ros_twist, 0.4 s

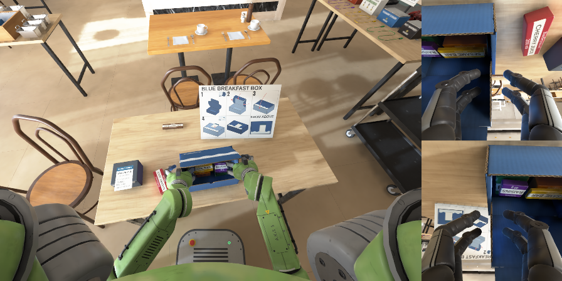R 430 -118 149, 69 12 -71, -21 98 -3, 39, tips 19 -28 146, 18 28 146, -18 28 147, -18 -28 147. L 389 127 149, 70 12 -70, -13 99 4, 40, tips 19 28 146, 18 -28 147, -18 -28 146, -18 28 147. Base. Head 0 57. Camera 101 0 827, 55 0 -84, 0 -100 0

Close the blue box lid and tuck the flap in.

right_twist: {linear: {x: -0.077, y: -0.003, z: 0.066}, angular: {x: -0.09, y: 0.00, z: 0.06}}
right_gripper: {position: 0.030}
right_thumb: {thumb_x: 0.000, thumb_y: 0.009, thumb_z: 0.000}
right_index: {index_x: 0.000, index_y: -0.012, index_z: 0.000}
right_middle: {middle_x: 0.000, middle_y: -0.011, middle_z: 0.000}
right_ring: {ring_x: 0.000, ring_y: 0.014, ring_z: 0.000}
left_twist: {linear: {x: -0.077, y: -0.003, z: 0.070}, angular: {x: 0.02, y: 0.04, z: 0.00}}
left_gripper: {position: 0.040}
left_thumb: {thumb_x: 0.000, thumb_y: 0.000, thumb_z: 0.000}
left_index: {index_x: 0.000, index_y: 0.000, index_z: 0.000}
left_middle: {middle_x: 0.000, middle_y: 0.000, middle_z: 0.000}
left_ring: {ring_x: 0.000, ring_y: 0.000, ring_z: 0.000}
cmd_vel: {linear: {x: 0.000, y: 0.000}, angular: {z: 0.000}}
head: {pan: 0.00, tilt: 0.00}
